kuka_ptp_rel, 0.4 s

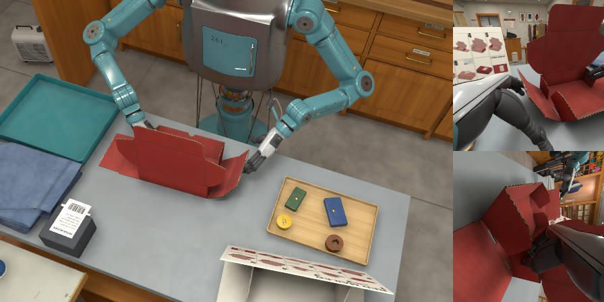R joints 56 45 -63 99 68 -39 -60, 559 -140 49, 59 2 -81, -2 100 1, 0, tips 14 40 123, 21 53 126, 4 51 124. L joints 13 48 -20 125 43 -49 57, 461 172 89, 9 -64 -77, -100 -6 -6, 96, tips 15 24 116, 20 -116 119, 4 -104 126. Torso joints 282. Base. Camera 1305 332 1337, -55 -15 -82, -31 95 3

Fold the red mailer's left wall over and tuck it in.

R: GRIP(0.4)
L: PTP_REL {A1 -7.04, A2 -16.11, A3 -6.34, A4 10.34, A5 -38.91, A6 -9.63, A7 5.99}
L: SET_thumb({thumb_x 0.0, thumb_y -11.2, thumb_z 7.1})
L: SET_index({index_x -0.1, index_y 3.7, index_z 1.5})
